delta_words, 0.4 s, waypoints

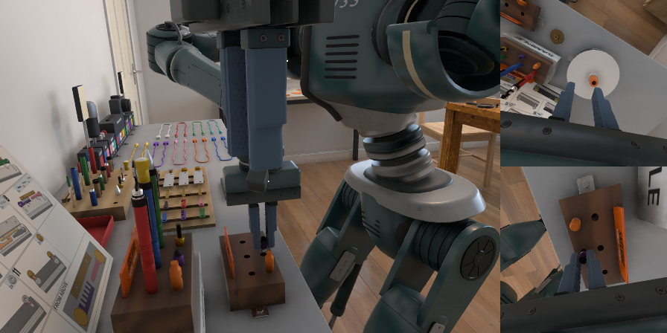R 7 291 530, 0 100 1, -99 0 -16, 11. L -1 62 246, -2 100 1, 41 1 -91, 27. Base. Camera 354, -1 30 95, 100 5 0

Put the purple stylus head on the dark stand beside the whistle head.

R left 1 down 5 close 11 L right 0 B500500500
